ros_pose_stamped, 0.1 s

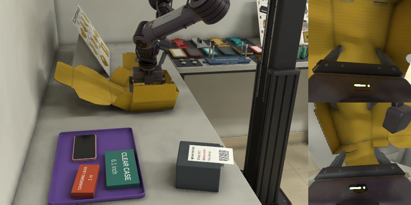R 395 -133 106, 35 0 -94, 94 2 35, 89. L 419 -1 16, 0 -21 -98, -100 -2 0, 108. Base. Camera 580 1328 594, -13 -90 -42, -99 14 0
right_pose: {position: {x: 0.3953, y: -0.1326, z: 0.1057}, orientation: {x: 0.689, y: 0.703, z: 0.127, w: 0.126}}
right_gripper: {position: 0.0890}
left_pose: {position: {x: 0.4187, y: -0.0013, z: 0.0164}, orientation: {x: 0.710, y: -0.696, z: 0.075, w: 0.073}}
left_gripper: {position: 0.1077}
base: {forward: 0.0000, left: 0.0000, turn_left: 0.000}

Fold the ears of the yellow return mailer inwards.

right_pose: {position: {x: 0.4072, y: -0.1321, z: 0.0944}, orientation: {x: 0.689, y: 0.700, z: 0.133, w: 0.132}}
right_gripper: {position: 0.0900}
left_pose: {position: {x: 0.4161, y: 0.0003, z: 0.0059}, orientation: {x: 0.707, y: -0.700, z: 0.073, w: 0.075}}
left_gripper: {position: 0.1080}
base: {forward: -0.0002, left: 0.0002, turn_left: 0.000}
